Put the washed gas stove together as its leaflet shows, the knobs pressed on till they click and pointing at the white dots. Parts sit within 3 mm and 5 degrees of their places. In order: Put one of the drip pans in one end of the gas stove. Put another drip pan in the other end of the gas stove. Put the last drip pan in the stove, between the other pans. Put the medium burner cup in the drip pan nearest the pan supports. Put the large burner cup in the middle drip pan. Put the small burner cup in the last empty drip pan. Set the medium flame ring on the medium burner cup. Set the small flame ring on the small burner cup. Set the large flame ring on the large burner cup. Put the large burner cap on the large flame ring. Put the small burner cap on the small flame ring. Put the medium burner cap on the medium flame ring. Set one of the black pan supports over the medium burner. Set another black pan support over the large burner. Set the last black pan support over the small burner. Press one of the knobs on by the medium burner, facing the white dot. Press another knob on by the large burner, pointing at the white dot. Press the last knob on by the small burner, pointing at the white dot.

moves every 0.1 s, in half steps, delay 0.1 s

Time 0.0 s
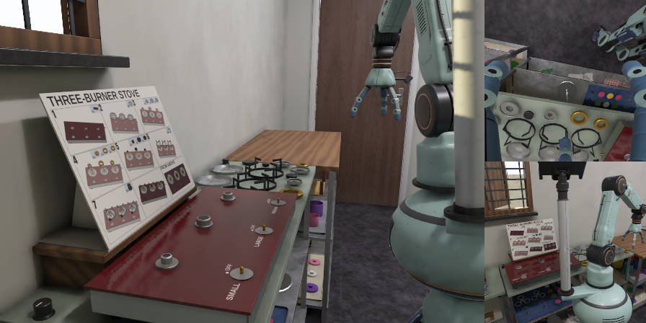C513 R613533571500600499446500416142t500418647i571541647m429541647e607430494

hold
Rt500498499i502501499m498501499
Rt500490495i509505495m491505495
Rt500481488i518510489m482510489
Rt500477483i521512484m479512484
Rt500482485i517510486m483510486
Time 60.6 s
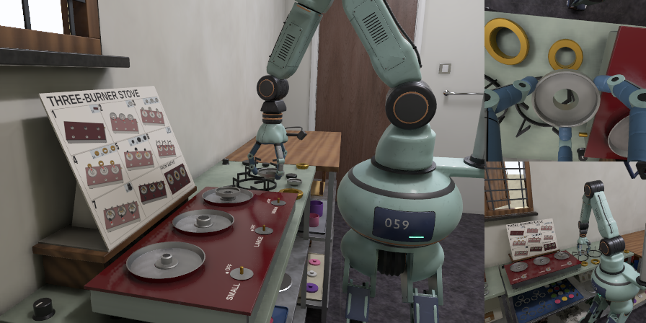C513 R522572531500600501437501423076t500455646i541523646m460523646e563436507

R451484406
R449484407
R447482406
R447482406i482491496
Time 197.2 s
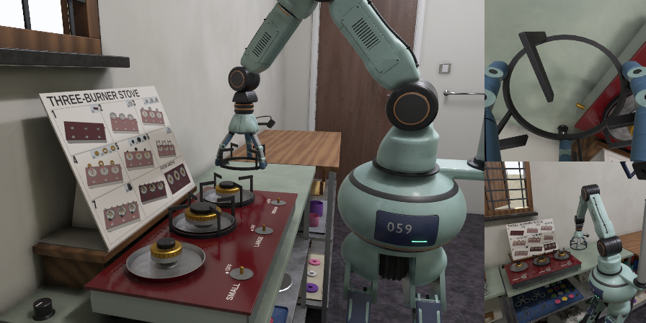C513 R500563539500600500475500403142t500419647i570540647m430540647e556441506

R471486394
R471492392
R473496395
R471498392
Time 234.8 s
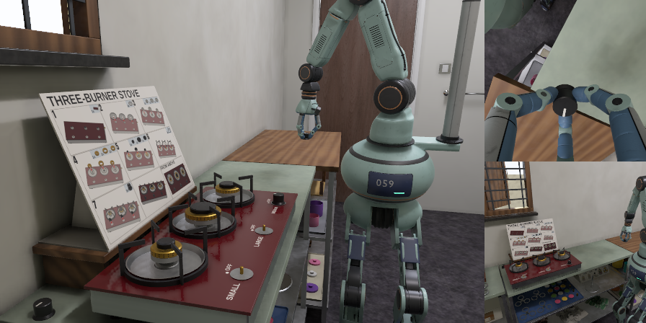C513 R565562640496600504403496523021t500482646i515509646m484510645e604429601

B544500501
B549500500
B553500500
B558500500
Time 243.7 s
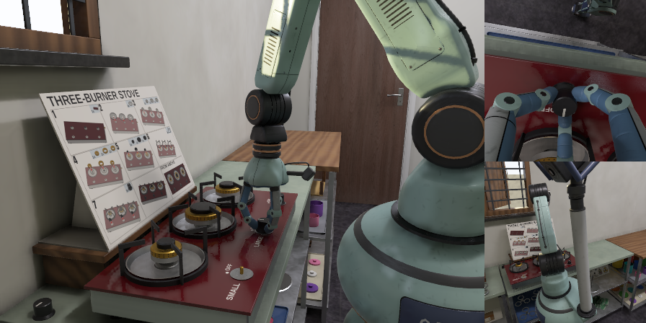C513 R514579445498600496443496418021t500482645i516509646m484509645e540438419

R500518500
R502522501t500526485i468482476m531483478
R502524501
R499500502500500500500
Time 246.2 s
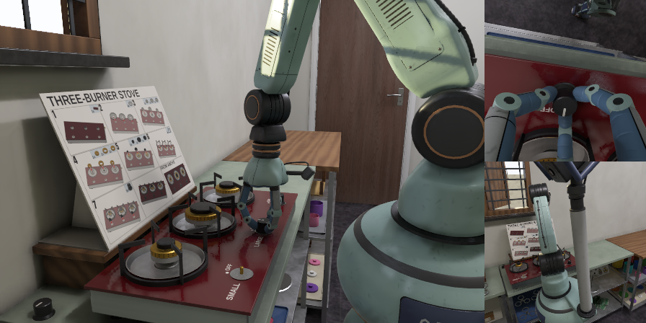C513 R514579445499600496444496418026t500479646i517510646m481511646e540438419

Rt500492500i507504500m494504500
Rm494504501
Rm497502501
hold
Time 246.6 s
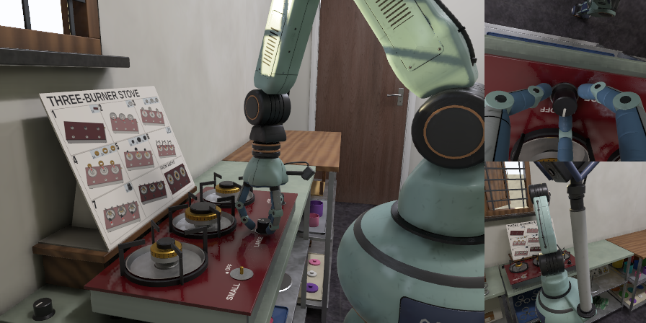C513 R514579445499600496444496418040t500472646i524514646m476514646e540438419

R500486500
R500468500
R493446491
R482430480500502500500
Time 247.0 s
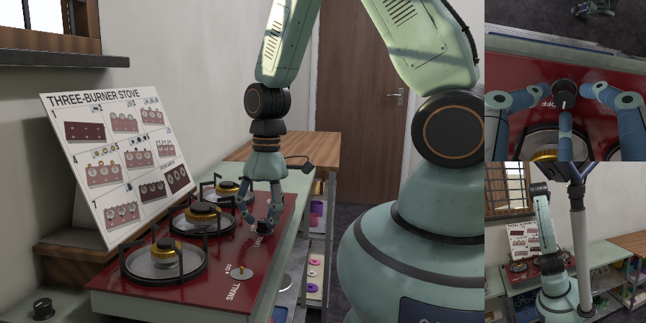C513 R513572444499600496444496418040t500471646i524514646m476514646e545435415

R461432461500504500500
R441448442500506500500
R426468430501508498500
R419484427500510500500
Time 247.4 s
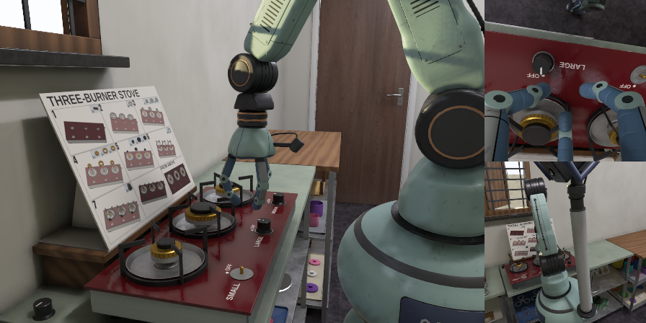C513 R502561433500600497440498420040t500471646i524514646m476514646e549432404

R417494427498512499500
R416500428498514499500
R413502431500514500500
R412502433499514502500
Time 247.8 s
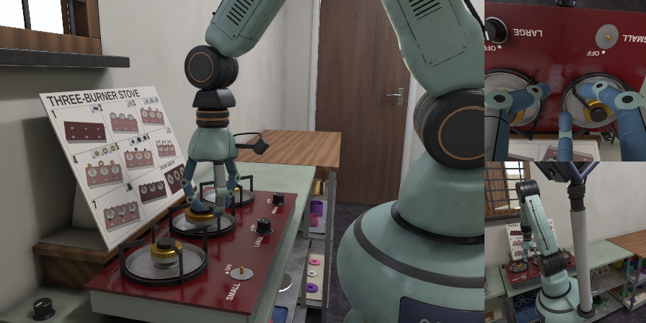C513 R484560418500600498432499426040t500471646i524514646m476514646e541435399

R410504434499514502500
R406504437500516500500
R405502441500516500500
R405502448499514502500
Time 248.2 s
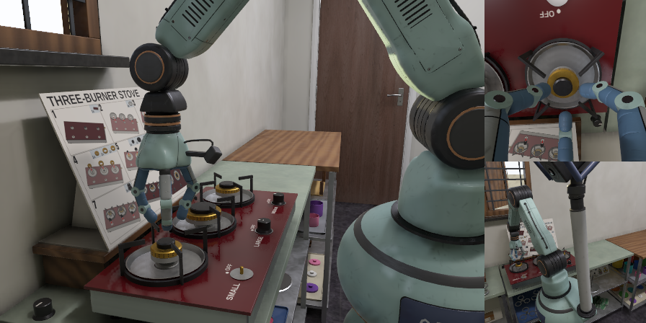C513 R464560404501600499424500435040t500471646i524514646m476514646e530443394

R401504452499514502500
R398504460499514502500
R395506467500512500500
R395510478500512500500
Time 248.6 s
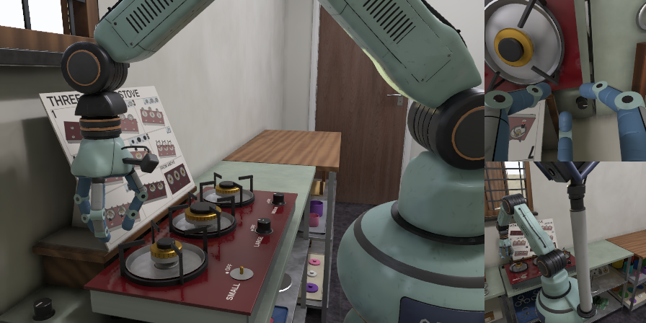C513 R442561395501600500418501443040t500471646i524514646m476514646e517455391

R396524491499510502500
R400538502499508502500
R419560509499506502500
R441580513499504502500
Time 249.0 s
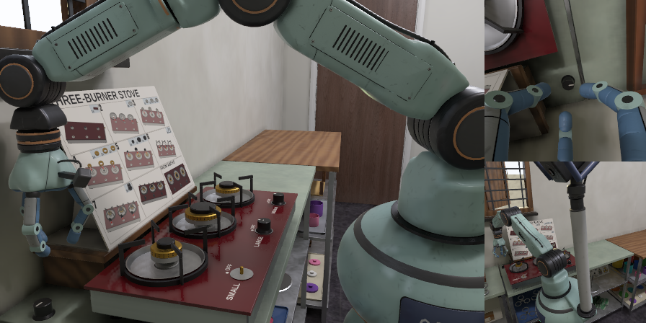C513 R423567393502600500415501448040t500471646i524514646m476514646e505470392

R468586511
R489582506
R499562504
R499540502501500503500
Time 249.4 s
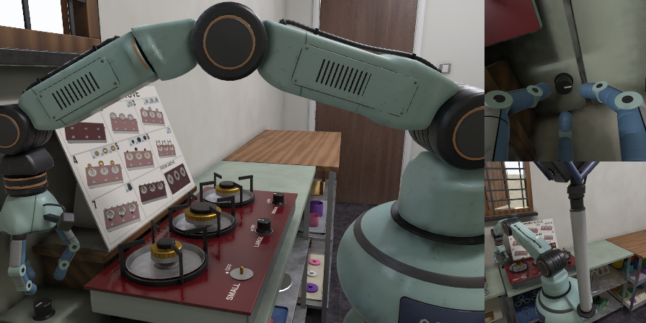C513 R417585395501600500414501449040t500471646i524514646m476514646e497489394

R500522500
hold
hold
hold
R499510504
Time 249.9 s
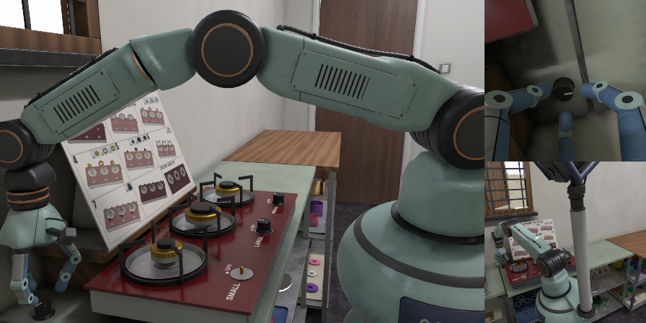C513 R417588395501600500414500449040t500471646i524514646m476514646e496490393

R495522507
R495532507
R498536506t500504500i497498500m504497500
R499526502
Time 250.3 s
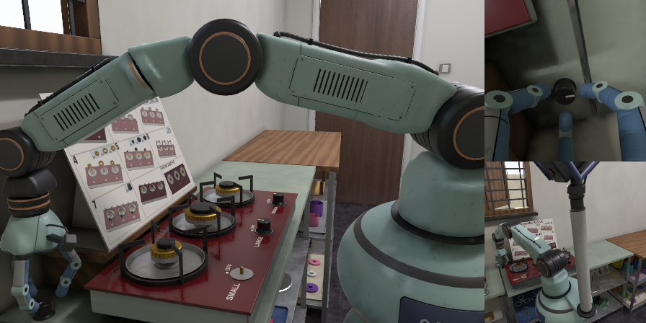C513 R416592396501600500414501449040t500471646i524514646m476514646e495494394

R500518500i497498500m504497500
R500510500t500504500i497498500m504498500
Ri497498500m504498500
Rt500504500i497498500m504498500
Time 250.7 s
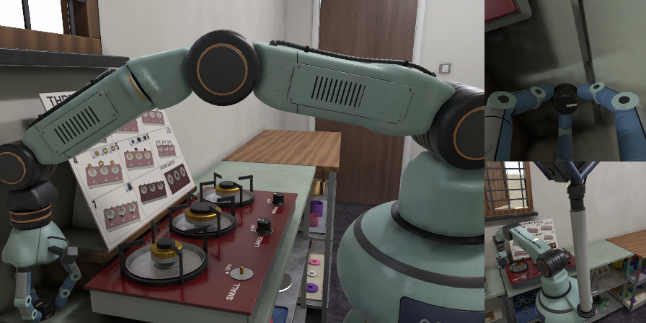C513 R416597396500600500414500449032t500476646i521512646m480511647e495497394

Rt500504500i496498500m504497500
Ri496498500m501500500
Rt500504499i494496498m507496497
Rt500513494i483490490m519489489
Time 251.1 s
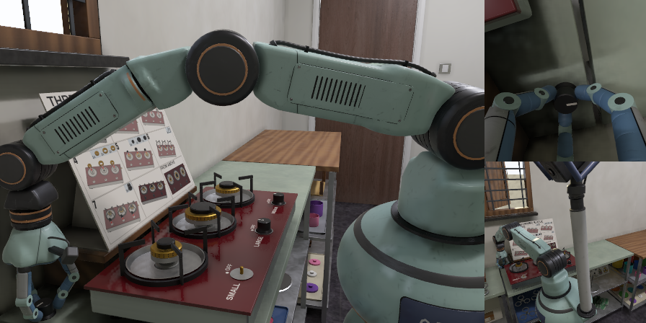C513 R416597396500600500414500449025t500479647i518511647m483510647e495496394

Rt500521489i474484482m528484481
R500498500i474485483m526485482
R500482500t500520489
R500462500
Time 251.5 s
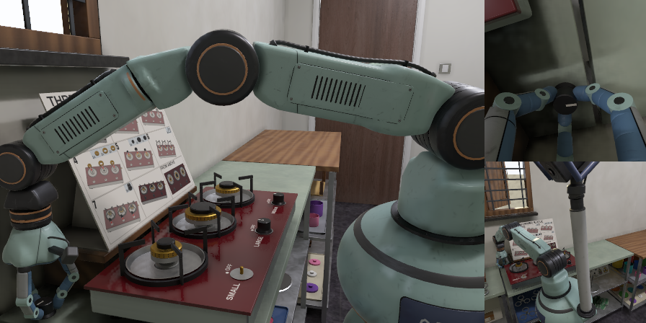C513 R416595396500600500414500449021t500481646i517509645m485508646e495495394

R500432500
R502410501
R506396500500502500500t500521488i474485482m526486481
R517398500500506500500t500522488i472484481m528485480
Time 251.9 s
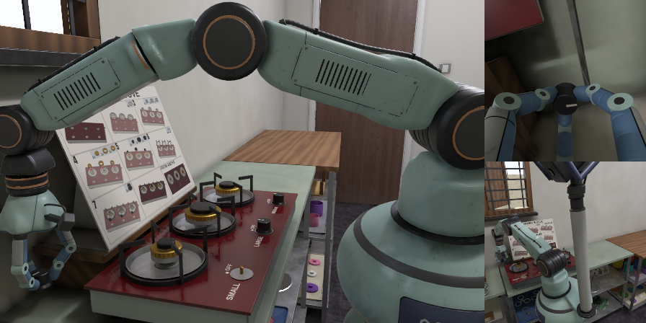C513 R417577396500600500414500449021t500481645i517510645m485508646e498484394

R541408499500514500500i472484480
R570428497499524497500t500522488
R591450497499536497500
R602470497501546498500
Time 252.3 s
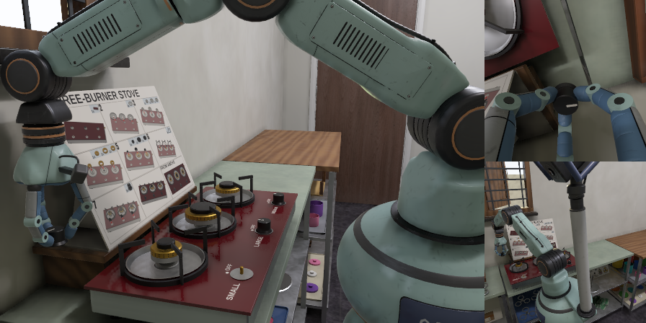C513 R430561396500600500406500465021t500481645i517510645m485508646e510463393

R608486497501554498500
R610496498499560497500
R612500499499564497500
R612500499499568497500
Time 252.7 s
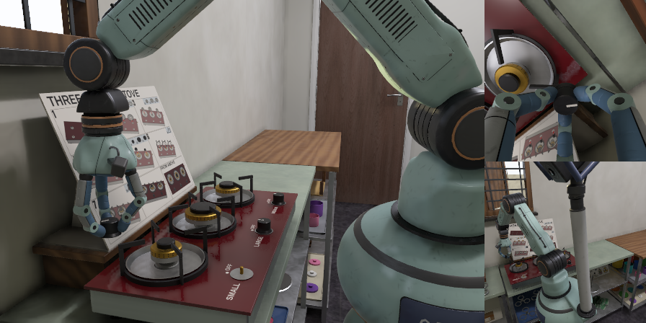C513 R454559396500600500400500509021t500481645i517510645m485508646e526447391

R611500501501568498500
R610500504501564498500
R609504506499562497500
R609508506499558497500
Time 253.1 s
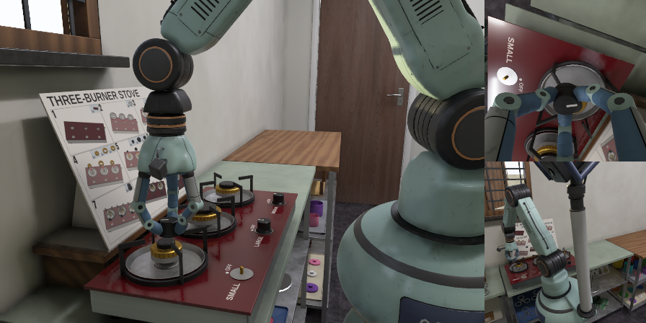C513 R479560397500600499417500555021t500481645i517510645m485508646e541436390

R606516509499550497500
R601526512501542498500
R576540508501530498500
R549552506500518500500
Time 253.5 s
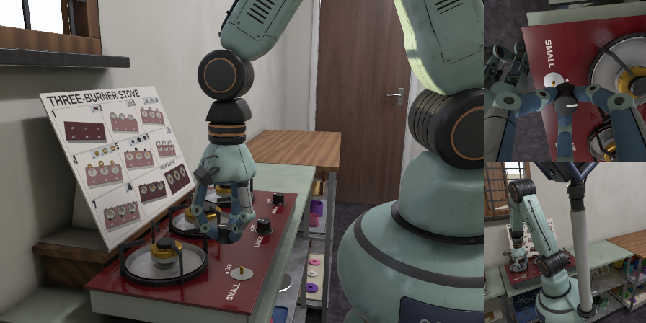C513 R499565399500600500438500579021t500481645i517510645m485508646e549432390

R525548503
R508532501
R502516501
hold
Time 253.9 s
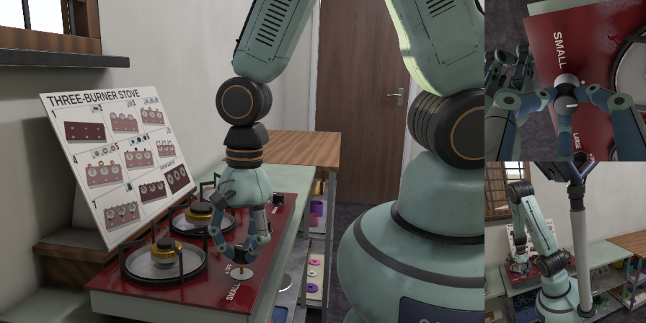C513 R503573400500600500441500581021t500481645i517510645m485508646e545434390

R500500500
hold
R500502500t500523486i471482478m530485478
R500504500499500497500t500524485i470482477m531484476
R498508499
R496510500500500496500t500524486i469481477
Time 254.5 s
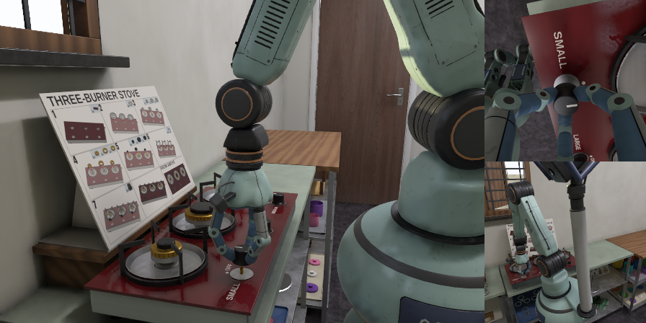C513 R503574400501600499441501580021t500482645i517510645m486508645e543435390

R496510500
R498510499
R500510500
R500510500
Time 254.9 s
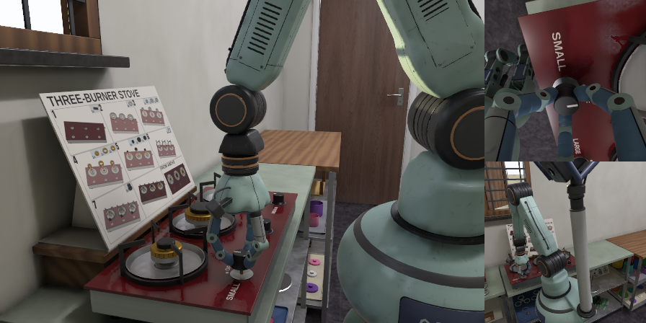C513 R502576400503600499441502580020t500482645i517510645m486508645e540437390

R500510500
R500510500
R500512500
R500512500
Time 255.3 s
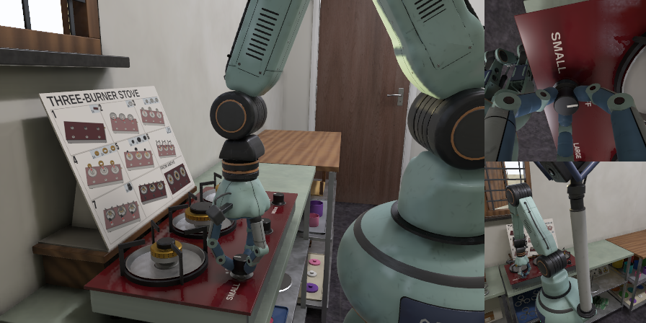C513 R502578400502600499441502580020t500482645i517510645m486508645e538438390

R500510500
R500512500
R500516500
R500518500i469482477m531482476
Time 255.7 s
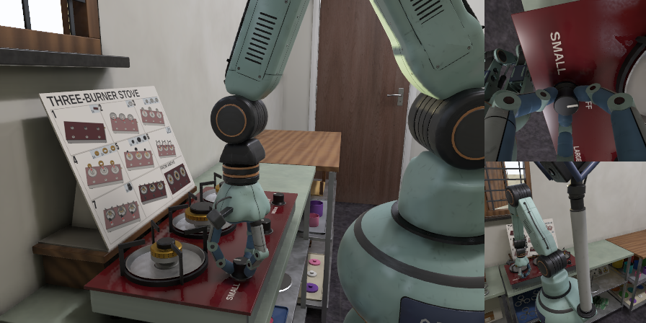C513 R502579400502600499441502580021t500482645i517510645m486508645e537438390

R501522498
R499526497
hold
R498500499
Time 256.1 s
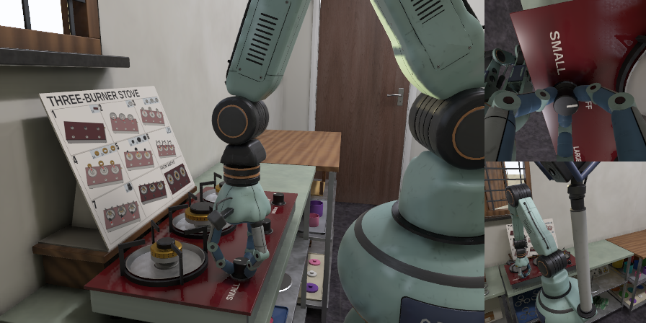C513 R502580400501600500441501580021t500482645i518509645m486508644e537438390

hold
hold
hold
hold
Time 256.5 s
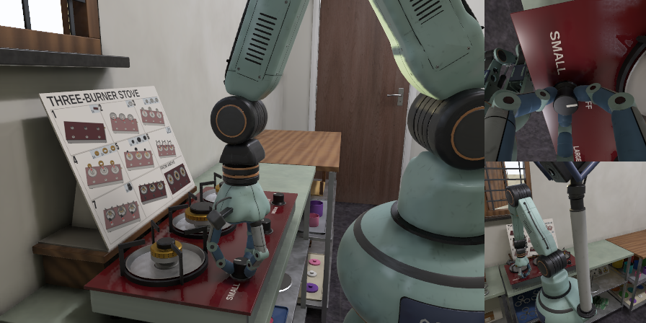C513 R502579400502600500441502580021t500481645i517510645m486508645e537438390

R498502499500500500500
hold
R499500497498502499500
hold
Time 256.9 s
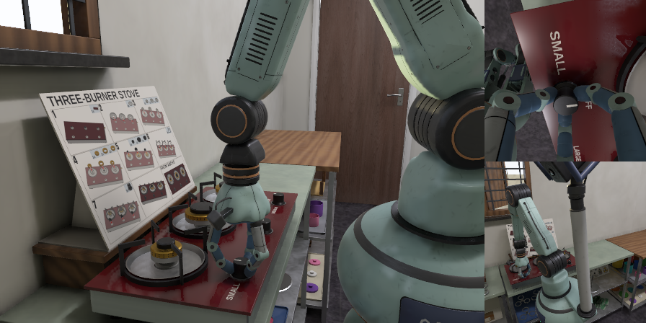C513 R502579400502600500441501580021t500482645i517510645m486508645e537438390

R498498499
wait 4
Rt500513494i483490491m517490490
Rt500499500i499500500m501500500
Rt500498500i502501500m498501500
Rt500496500i503502500m497502500
Rt500495500i505503500m493504500
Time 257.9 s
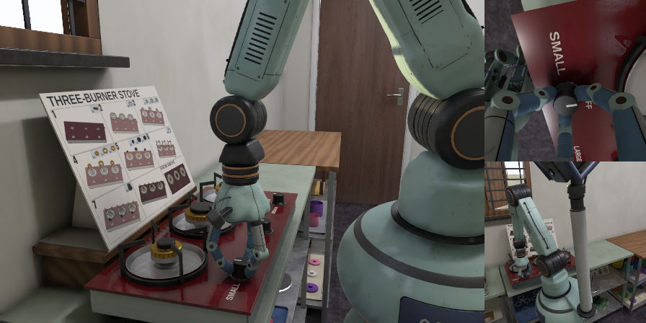C513 R502579400502600499441502581025t500479645i519511645m484509646e537438390

R500500500t500493501i506503501m492505501
Rt500495501i503502501
R502500501501500498500m497502501
hold
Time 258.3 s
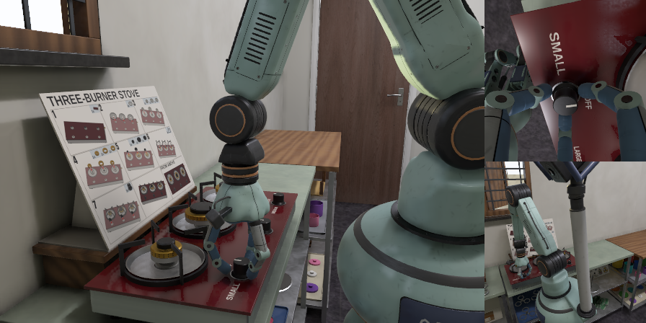C513 R502579400503600499441502581039t500472646i524514646m476514646e537438390

hold
R500486500
R500470500i501500500
R500446500
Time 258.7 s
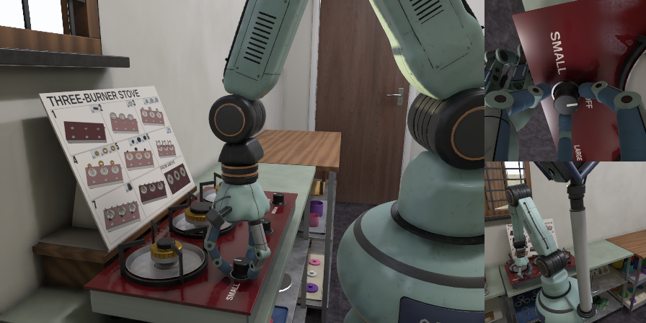C513 R502577400503600499441502581040t500472646i524514646m476514647e540436390

R500424500t500493500i506504500m495503500
R500410500t500482500i516510500m484509500
R500410500t500471500i525515500m475515500
R500422500t500475500i523513500m477513500
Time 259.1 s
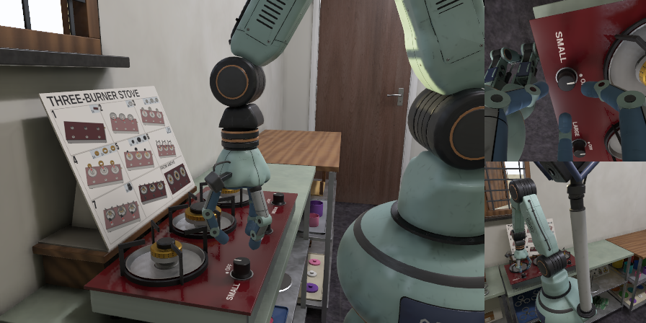C513 R502560400503600499441502581061t500461647i533519647m467519647e557429390

R500436500
R500454500
R500472500i502501500
R500488500
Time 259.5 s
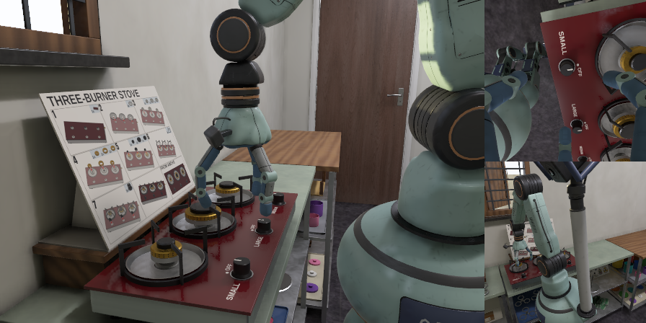C513 R502548400503600499441502581103t500440647i552530647m449529647e565427390

R498496499
hold
R500500500
hold
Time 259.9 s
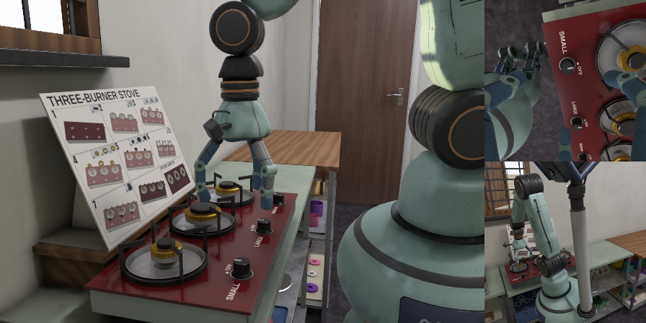C513 R502547400503600499441502581104t500440647i552530647m448530647e565427390

hold
hold
hold
hold
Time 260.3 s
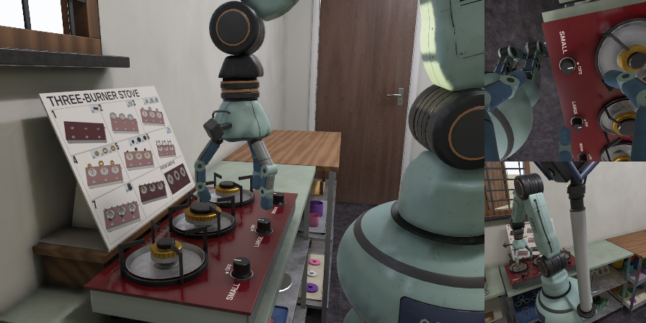C513 R502547400503600499441502581104t500440647i552530647m448530647e565427390

hold
hold
hold
hold
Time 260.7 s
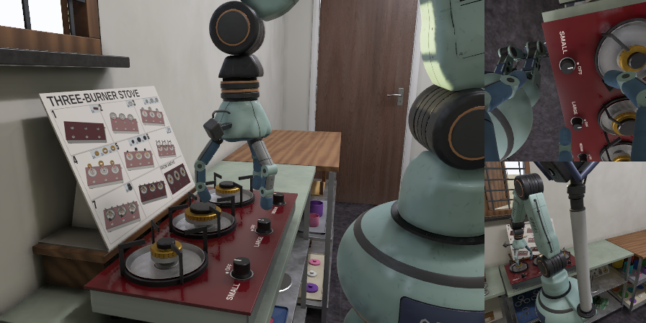C513 R502547400503600499441502581104t500440647i552530647m448530647e565427390

done
